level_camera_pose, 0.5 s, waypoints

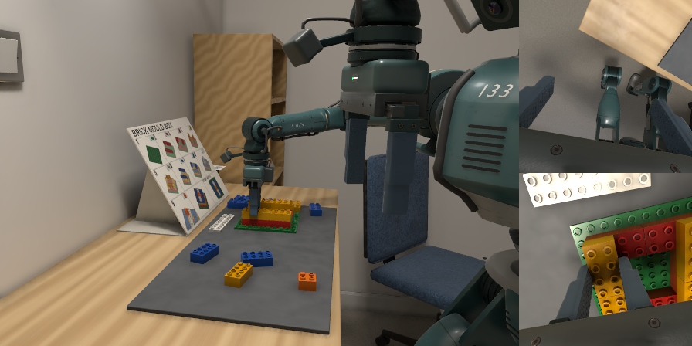R -7 312 1049, -1 100 1, 15 0 99, 30. L 117 96 417, 0 100 0, -8 0 100, 110. Base. Camera 368, 0 20 98, 100 -2 0
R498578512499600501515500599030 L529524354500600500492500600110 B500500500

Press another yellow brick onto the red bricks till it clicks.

R498578512499600501515500599042
